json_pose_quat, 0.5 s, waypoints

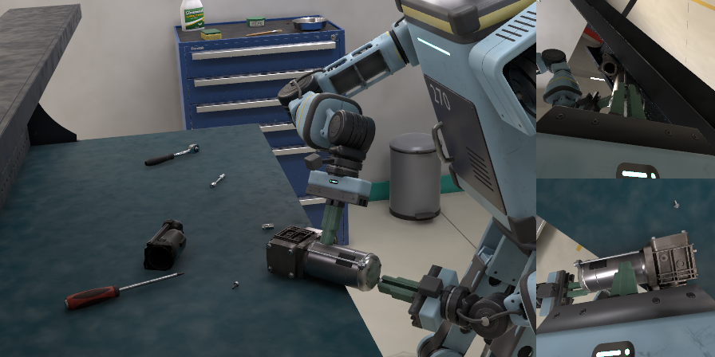R 372 83 85, 32 31 -90, 72 -69 2, 0. L 272 133 0, 71 -70 2, 63 63 -45, 7. Base. Camera 655 1385 697, -13 -93 -34, -99 15 -5
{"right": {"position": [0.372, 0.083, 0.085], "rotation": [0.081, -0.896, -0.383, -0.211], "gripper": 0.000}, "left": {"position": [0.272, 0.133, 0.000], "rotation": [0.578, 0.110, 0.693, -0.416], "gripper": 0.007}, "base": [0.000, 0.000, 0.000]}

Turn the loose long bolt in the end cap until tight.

{"right": {"position": [0.372, 0.083, 0.075], "rotation": [0.080, -0.897, -0.383, -0.205]}, "left": {"position": [0.272, 0.132, 0.000], "rotation": [0.455, -0.068, 0.696, -0.551], "gripper": 0.022}}
